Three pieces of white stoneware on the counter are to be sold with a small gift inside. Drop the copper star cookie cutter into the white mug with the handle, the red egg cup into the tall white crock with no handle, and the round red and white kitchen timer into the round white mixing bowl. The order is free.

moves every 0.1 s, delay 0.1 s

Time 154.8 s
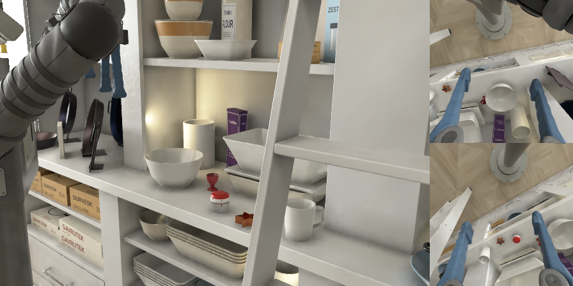C513 R436531515500600500453500588124e448494437 L398525586500600500453500588124e353494648

hold
R503503501500501500500
R507507502500503499494
R517515505500506497500
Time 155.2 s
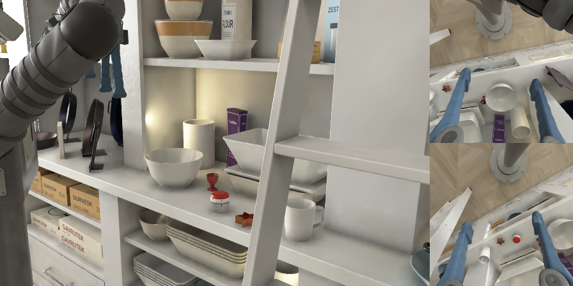C513 R437532515500600500453500588124e448495437 L397525586500600500453500588124e353494648

R528525509500510496489
R539535513500513494500
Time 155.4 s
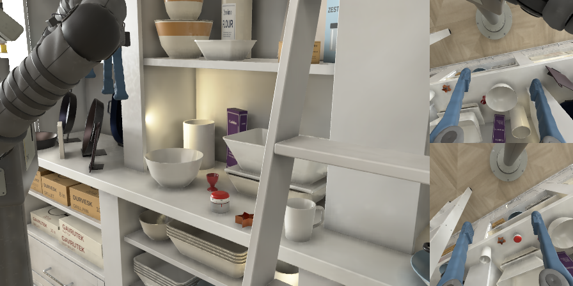C513 R439534516501600500456500590114e450496438 L397525586500600500453500588124e353494648

R547543515500516493495
R551546516500518492500
